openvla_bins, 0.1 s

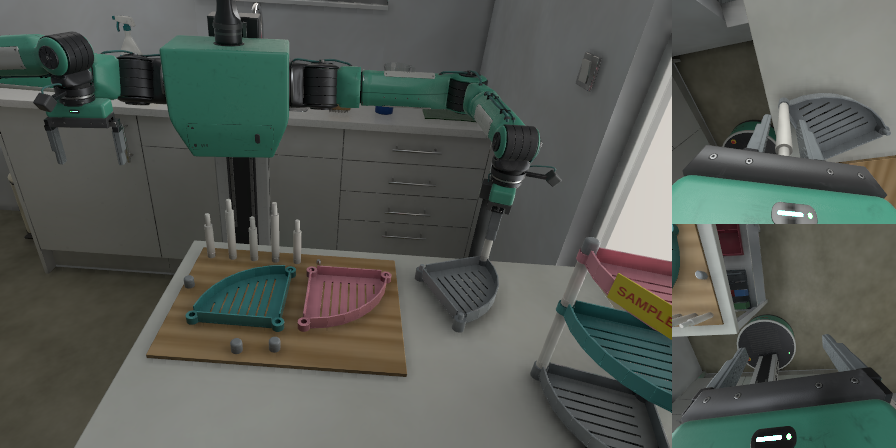R -513 -139 947, -5 85 52, -99 0 -10, 110. L 355 13 1024, -5 86 51, -39 46 -80, 38. Base. Camera 631, 5 -86 -52

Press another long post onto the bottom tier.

128 128 128 128 128 128 255 129 119 123 128 128 128 88 128 128 128
